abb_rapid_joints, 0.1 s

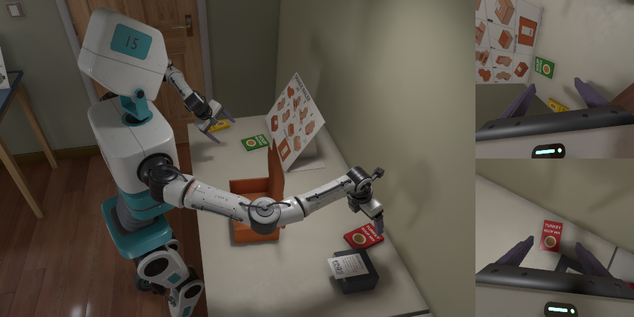R joints 82 56 -73 51 80 -74 -3, 627 -552 150, 37 -4 -93, -6 -100 2, 109. L joints 90 34 -90 129 57 -99 14, 455 126 168, 55 11 -83, -81 -18 -56, 102. Torso joints 378. Base. Camera -145 -1001 1156, 38 64 -67, 85 -52 -2
T_ROB_R: MoveAbsJ [82.3,56.3,-72.6,50.9,79.8,-73.9,-3.2], vmax, fine, tool0;
T_ROB_R: g_MoveTo 108.6;
T_ROB_L: MoveAbsJ [90.1,33.9,-90.0,128.7,57.1,-99.0,14.2], vmax, fine, tool0;
T_ROB_L: g_MoveTo 101.9;
Set_torso [377.7];
Set_base [0.0,0.0,0.0];

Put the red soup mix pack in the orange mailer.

T_ROB_R: MoveAbsJ [78.3,51.6,-71.6,44.8,79.2,-66.6,-2.7], vmax, fine, tool0;
Set_base [-0.2,0.0,0.0];
